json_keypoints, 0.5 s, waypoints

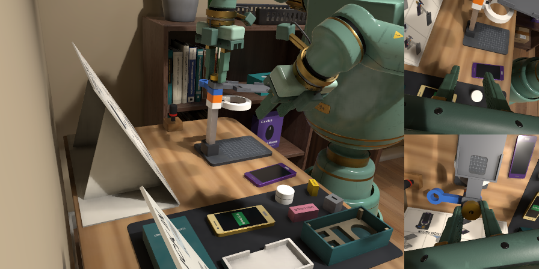R 456 -63 219, 2 0 -100, -37 93 -1, 29. L 442 153 206, 1 -65 -76, -100 0 -2, 40. Base. Camera 837 647 432, -40 -81 -42, -90 42 5
{"right": {"points": [454.0, -63.3, 339.2, 465.1, -86.0, 219.4, 446.8, -40.6, 219.1]}, "left": {"points": [440.9, 230.6, 297.6, 412.4, 153.3, 205.4, 472.4, 153.1, 206.5]}, "base": [0.0, 0.0, 0.000]}

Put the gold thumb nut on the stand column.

{"right": {"points": [452.8, -65.3, 338.6, 441.9, -79.7, 218.3, 468.3, -50.2, 218.9]}, "left": {"points": [442.1, 230.0, 298.0, 411.9, 153.5, 205.4, 473.0, 152.8, 206.2]}, "base": [-0.2, -0.2, -0.001]}
